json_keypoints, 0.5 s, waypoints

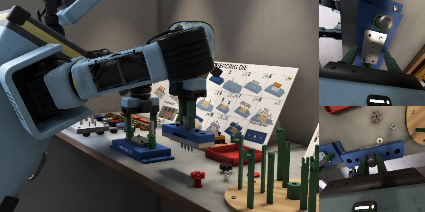R 436 -237 143, 1 0 -100, 8 -100 0, 24. L 419 31 60, 0 0 -100, 100 8 0, 75. Base. Camera -185 -1345 384, 43 89 -15, 90 -44 0
{"right": {"points": [435.5, -236.6, 262.6, 434.5, -214.9, 142.6, 437.9, -258.7, 142.7]}, "left": {"points": [419.3, 31.7, 179.7, 466.5, 34.7, 59.6, 371.9, 27.5, 59.8]}, "base": [0.0, 0.0, 0.000]}

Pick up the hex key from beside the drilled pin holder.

{"right": {"points": [434.3, -236.1, 269.3, 434.5, -226.2, 149.3, 436.1, -246.4, 149.3]}, "left": {"points": [476.3, 24.9, 240.0, 523.6, 27.8, 120.0, 428.9, 20.6, 120.0]}, "base": [-0.2, 0.0, 0.000]}
